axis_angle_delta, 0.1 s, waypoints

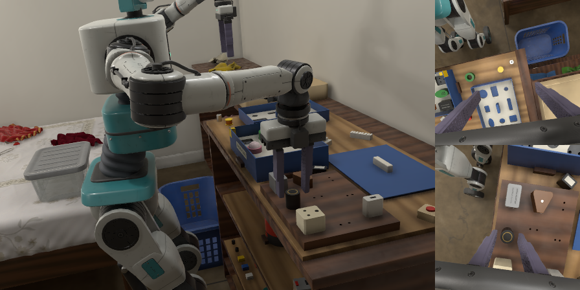R 373 -373 79, -1 11 -99, 100 8 0, 48. L 369 392 290, 0 0 -100, 0 100 0, 128. Base. Camera 132 -1187 510, 10 93 -35, 99 -14 -10

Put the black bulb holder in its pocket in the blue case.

right position: 0.0 0.0 -1.9; gripper: 4.9
left position: 0.0 0.0 0.0
base: 0.0 0.0 0.0
